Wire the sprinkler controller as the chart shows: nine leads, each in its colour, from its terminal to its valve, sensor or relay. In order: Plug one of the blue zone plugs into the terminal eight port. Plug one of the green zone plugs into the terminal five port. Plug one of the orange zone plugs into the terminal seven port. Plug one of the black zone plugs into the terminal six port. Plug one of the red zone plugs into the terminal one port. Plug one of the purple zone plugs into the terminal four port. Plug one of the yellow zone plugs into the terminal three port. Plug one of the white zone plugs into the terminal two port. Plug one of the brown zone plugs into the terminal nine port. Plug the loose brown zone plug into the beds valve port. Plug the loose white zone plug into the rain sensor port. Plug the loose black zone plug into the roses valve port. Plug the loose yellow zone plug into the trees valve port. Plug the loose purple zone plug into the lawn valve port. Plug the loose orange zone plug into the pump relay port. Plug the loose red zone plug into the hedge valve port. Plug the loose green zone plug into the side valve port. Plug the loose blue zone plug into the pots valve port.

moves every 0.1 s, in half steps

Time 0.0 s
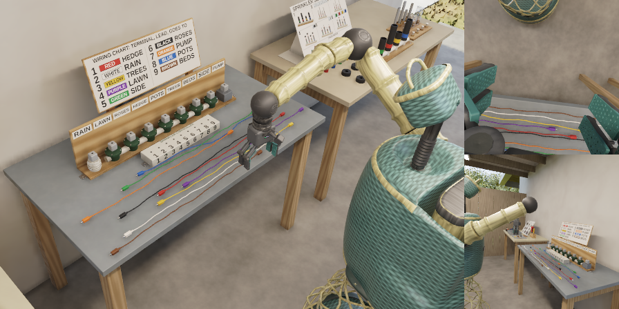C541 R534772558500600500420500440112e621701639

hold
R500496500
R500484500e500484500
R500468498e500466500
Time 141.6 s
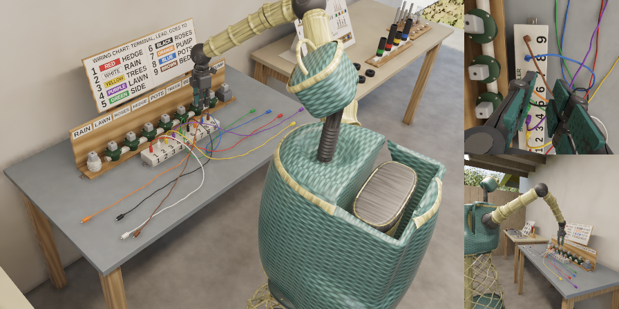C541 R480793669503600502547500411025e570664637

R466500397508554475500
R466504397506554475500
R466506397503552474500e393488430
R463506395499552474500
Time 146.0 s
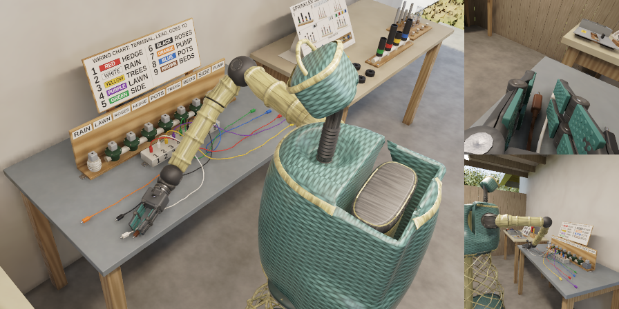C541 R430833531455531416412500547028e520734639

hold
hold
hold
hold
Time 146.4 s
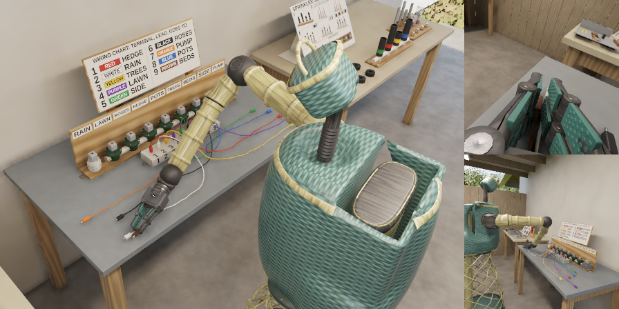C541 R430833531456531416411499546012e520733639

R502494500
R502482504502500498500
R505462514506500495500
R510442523511500493500
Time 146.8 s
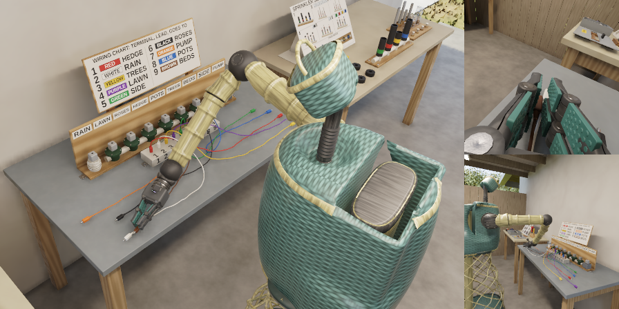C541 R430827533456534417412500547012e520728639

R516428537515500492500
R519422550519500490500
R520422564521500488500
R521426572523500488500
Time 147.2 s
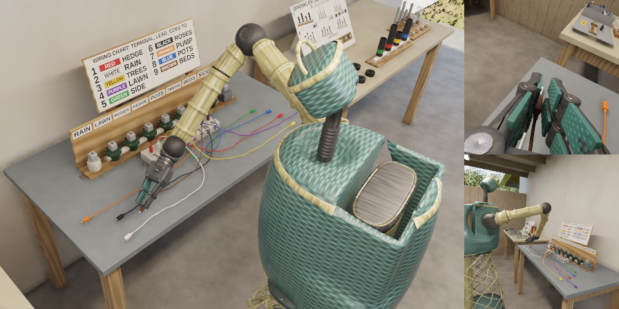C541 R435811545458548423412500547012e525699635

R520434580523500488500
R521442586523498488500
R521448590523498488500
R519452595523500486500
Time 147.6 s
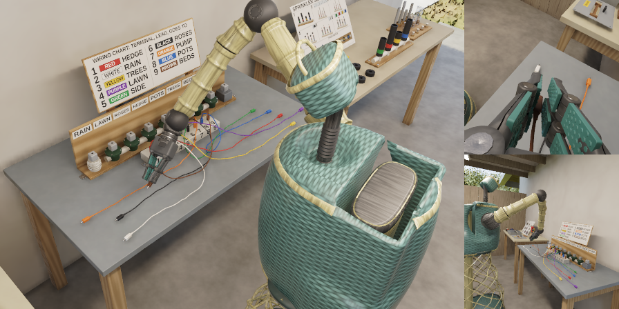C541 R439800561462561430412500547012e531670622

R520456597523500486500
R520462599523500488500e504416417
R520466601525500487500e500430424
R520468602525500487500e497444430
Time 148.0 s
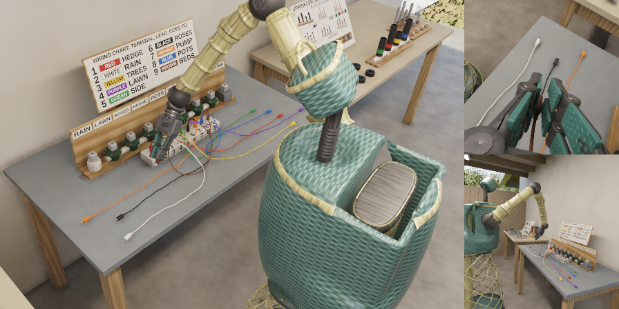C541 R444791584469576443412500548012e533652607

R520470602523500486500e494456436
R520474602523500486500e490468445
R520478604523500488500e485476449
R519478607523500488500e481482456
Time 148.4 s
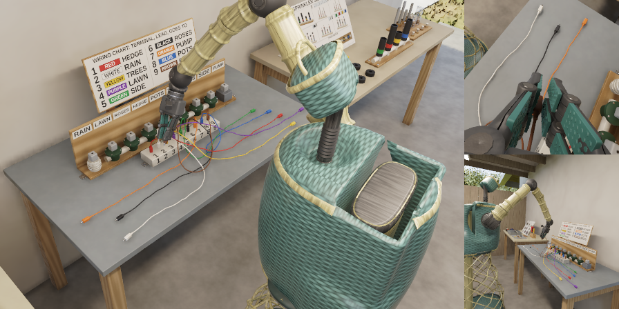C541 R449785607476587456412500548012e532645596

R519482607523500488500e480490462
R521484606523500488500e477498466
R521486606523500488500e475502472
R519486607525500485500e472506477
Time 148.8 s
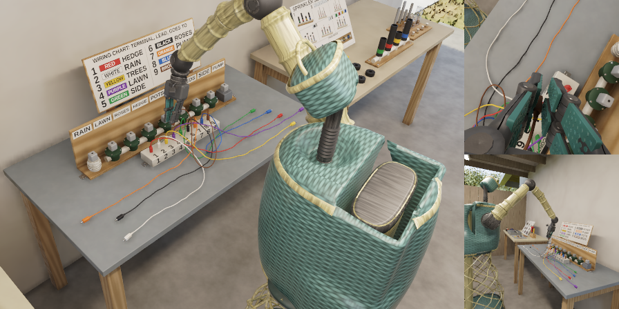C541 R453782630484594470412500548012e528644590

R521490606525500485500e470512483
R521494606523500488500e469518487
R521496608523500488500e467522493
R521498608525500487500
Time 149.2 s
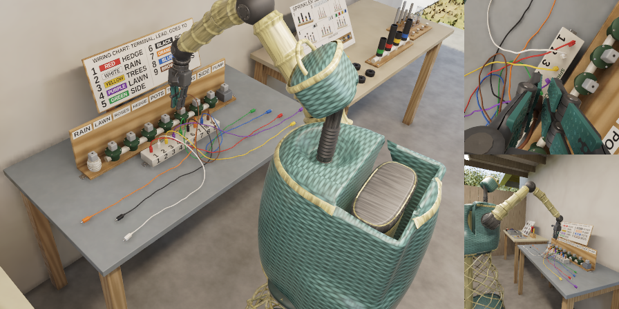C541 R458780653493599486412500548012e523647588

R521500608525500487500
R519502607525500487500
R519506609523500488500
R521512608523500488500
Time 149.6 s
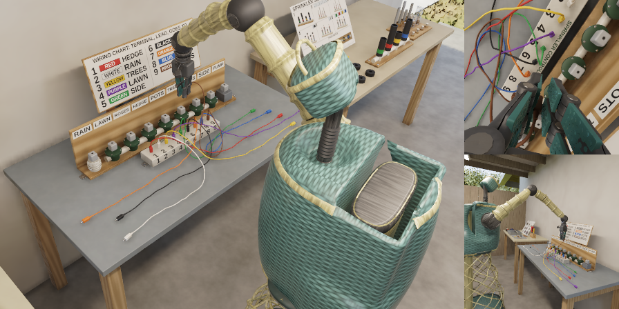C541 R462781676502600502413501549012e516654590

R523516606525500487500
R522520604525498487500
R520528599523498488500
R521538590523500488500
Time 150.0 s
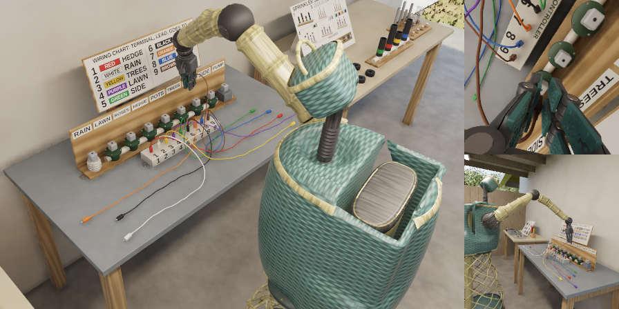C541 R467785695509598515412501548012e509665595

R519548572519500490500
R517552551515500492500
R515552527
R511548507506498499500
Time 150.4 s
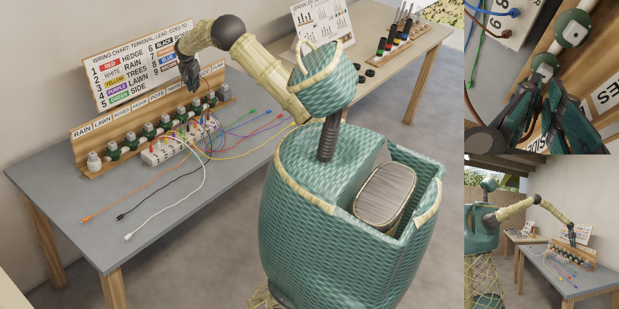C541 R471797707515596525413501549012e504676599

R508536499
R504522498502500500500
hold
R500502498
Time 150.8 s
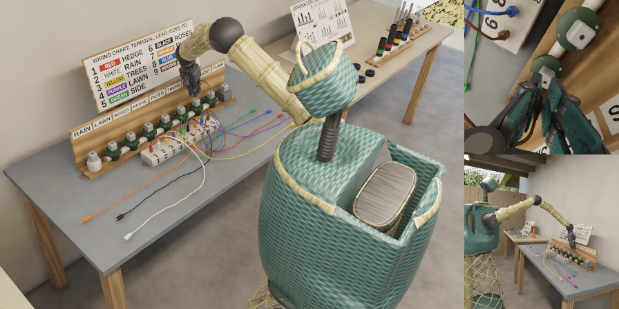C541 R472801706515595527412500548012e503678600

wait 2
R498502500
R498506500
R496514500
R492520501
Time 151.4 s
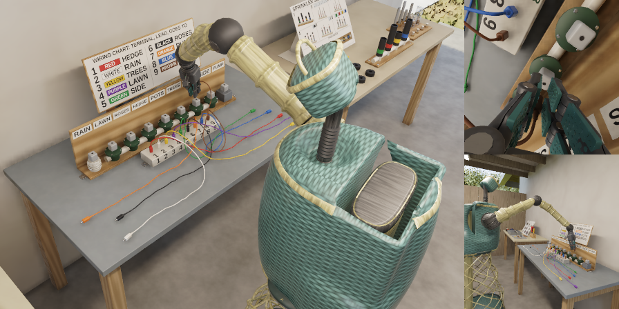C541 R471803707515595527412500548012e502679600

R492522503
R494522503
R498520500
R500520498
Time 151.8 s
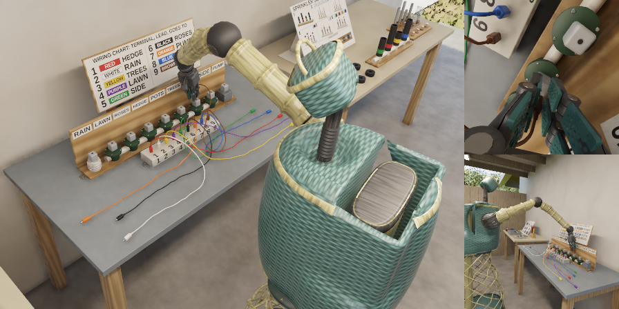C541 R470807707515595527412500548012e501683601

R500520498
R500520498
R500520498
R500522498
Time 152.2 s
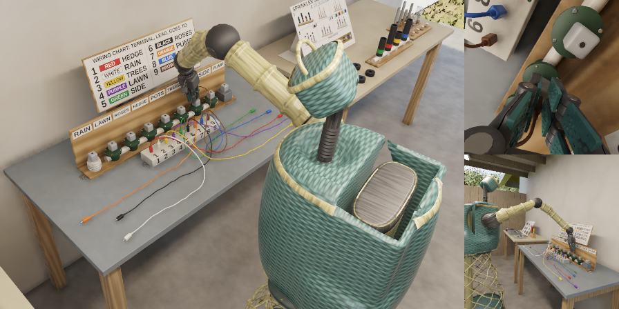C541 R470810707515595528412499548012e500685601

R500522498
R502522500
hold
hold
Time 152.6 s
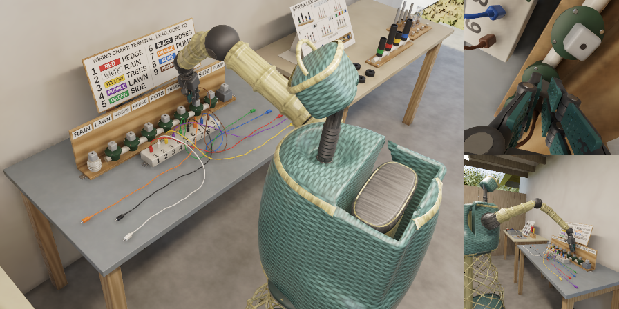C541 R470811707515595528412499548012e499686602

R500510498
R500504498
R500502498
R502498498498500500510
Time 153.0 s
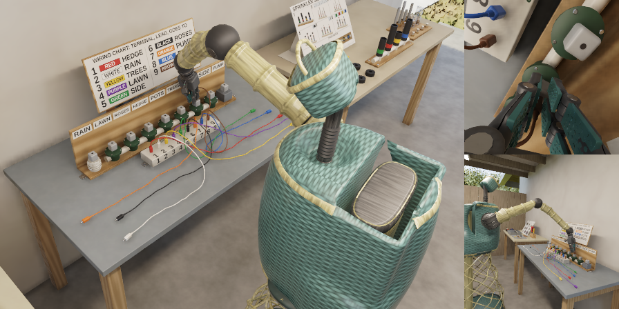C541 R470811707515595527412500548012e500686602

hold
R500498500
hold
hold
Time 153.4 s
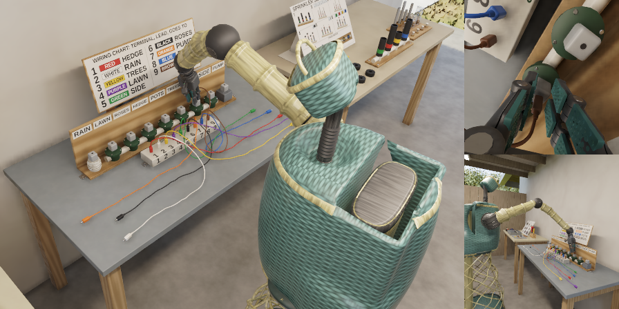C541 R470811707515595527412500548022e500686602

hold
R497488494
R495472488
R490450481
R487434469498500500500
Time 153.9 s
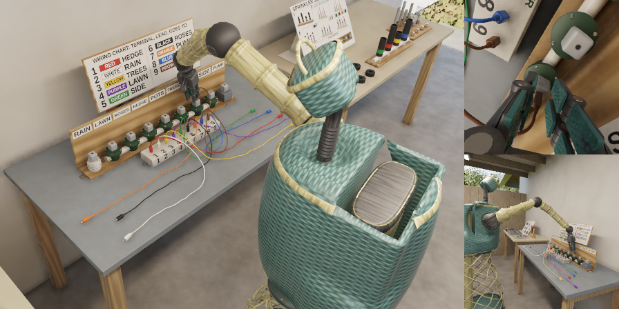C541 R469806705515595527412500548022e500682599

R481424454492500503500
R478422440488502505500
R477436426483502510500
R473454410479502512500
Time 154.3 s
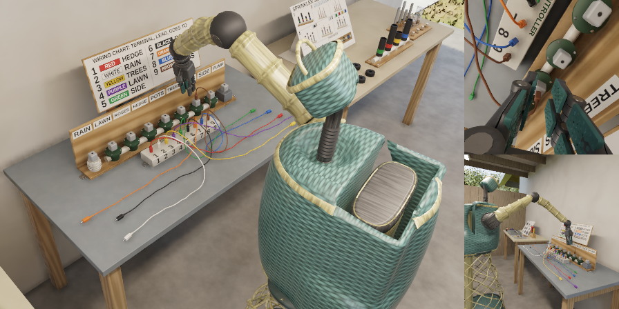C541 R464790693511597520413500549022e505668592

R472472400477502512500
R471484394475502513500
R473492390475502513500
R473498388475502513503
